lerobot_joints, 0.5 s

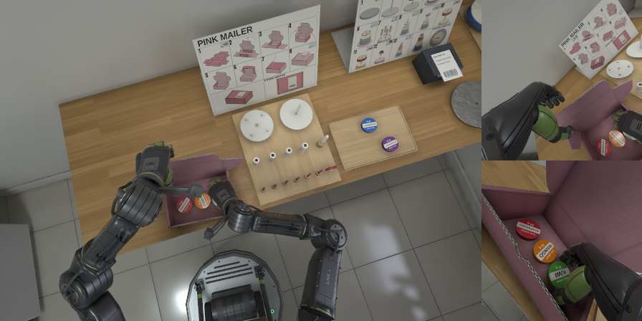R joints 65 33 -62 113 49 -84 45, 491 -66 17, 0 1 -100, 92 40 1, 67, tips 13 6 124, 21 87 125, 4 87 125, -12 89 122, -27 90 109. L joints 110 10 -61 66 65 -102 44, 561 29 319, 2 1 -100, -100 10 -2, 54, tips 15 -12 124, 22 -81 125, 4 -81 126, -13 -82 122, -28 -84 109. Torso joints 322. Base. Camera 376 -121 1050, 22 -4 -97, -21 -98 0
{"right_j1.pos": 65.4, "right_j2.pos": 33.4, "right_j3.pos": -61.5, "right_j4.pos": 112.5, "right_j5.pos": 48.8, "right_j6.pos": -83.6, "right_j7.pos": 44.9, "right_grip.pos": 70, "right_thumb_x.pos": 13.4, "right_thumb_y.pos": 5.6, "right_thumb_z.pos": 123.7, "right_index_x.pos": 21.4, "right_index_y.pos": 87.4, "right_index_z.pos": 125.4, "right_middle_x.pos": 3.8, "right_middle_y.pos": 87.3, "right_middle_z.pos": 124.6, "right_ring_x.pos": -12.4, "right_ring_y.pos": 88.9, "right_ring_z.pos": 121.7, "right_little_x.pos": -27.4, "right_little_y.pos": 90.3, "right_little_z.pos": 108.8, "left_j1.pos": 110.0, "left_j2.pos": 9.6, "left_j3.pos": -61.4, "left_j4.pos": 65.8, "left_j5.pos": 64.8, "left_j6.pos": -102.2, "left_j7.pos": 44.2, "left_grip.pos": 56, "left_thumb_x.pos": 14.8, "left_thumb_y.pos": -12.5, "left_thumb_z.pos": 124.2, "left_index_x.pos": 21.5, "left_index_y.pos": -81.2, "left_index_z.pos": 125.0, "left_middle_x.pos": 3.7, "left_middle_y.pos": -81.3, "left_middle_z.pos": 125.5, "left_ring_x.pos": -12.9, "left_ring_y.pos": -82.2, "left_ring_z.pos": 121.8, "left_little_x.pos": -27.8, "left_little_y.pos": -84.3, "left_little_z.pos": 109.4, "t1.pos": 321.6, "forward.pos": 0.0, "left.pos": 0.0, "turn_left.pos": 0.0}

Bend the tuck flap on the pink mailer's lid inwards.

{"right_j1.pos": 64.1, "right_j2.pos": 33.8, "right_j3.pos": -62.2, "right_j4.pos": 112.7, "right_j5.pos": 47.6, "right_j6.pos": -82.5, "right_j7.pos": 45.1, "right_grip.pos": 69, "right_thumb_x.pos": 15.0, "right_thumb_y.pos": 7.4, "right_thumb_z.pos": 124.7, "right_index_x.pos": 21.2, "right_index_y.pos": 87.6, "right_index_z.pos": 125.4, "right_middle_x.pos": 3.6, "right_middle_y.pos": 88.0, "right_middle_z.pos": 125.8, "right_ring_x.pos": -12.3, "right_ring_y.pos": 89.1, "right_ring_z.pos": 121.7, "right_little_x.pos": -27.4, "right_little_y.pos": 90.3, "right_little_z.pos": 109.0, "left_j1.pos": 112.0, "left_j2.pos": 7.7, "left_j3.pos": -64.4, "left_j4.pos": 59.4, "left_j5.pos": 66.2, "left_j6.pos": -99.7, "left_j7.pos": 42.3, "left_grip.pos": 57, "left_thumb_x.pos": 14.8, "left_thumb_y.pos": -12.1, "left_thumb_z.pos": 124.2, "left_index_x.pos": 21.5, "left_index_y.pos": -81.4, "left_index_z.pos": 125.0, "left_middle_x.pos": 3.7, "left_middle_y.pos": -81.4, "left_middle_z.pos": 125.5, "left_ring_x.pos": -12.9, "left_ring_y.pos": -82.4, "left_ring_z.pos": 121.8, "left_little_x.pos": -27.7, "left_little_y.pos": -84.3, "left_little_z.pos": 109.4, "t1.pos": 321.9, "forward.pos": -0.1, "left.pos": 0.1, "turn_left.pos": 0.0}
